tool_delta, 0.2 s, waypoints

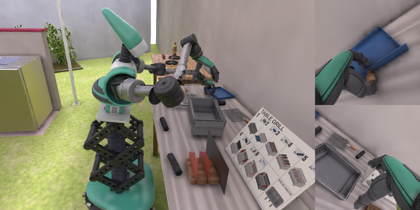R 254 353 1006, 0 100 0, 100 0 10, 96, tips 15 -12 123, 21 106 124, 4 106 125, -13 107 122, -28 104 102. L 468 685 1601, 12 99 3, -95 12 -28, 53, tips 15 -13 124, 23 -81 125, 6 -81 125, -10 -40 66, -21 -39 60. Base. Camera 709, 1 45 89, 100 -2 0

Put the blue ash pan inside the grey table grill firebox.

R500500500 L500500500500500500490t500494500i500505500m500504500l500500500 B500500500
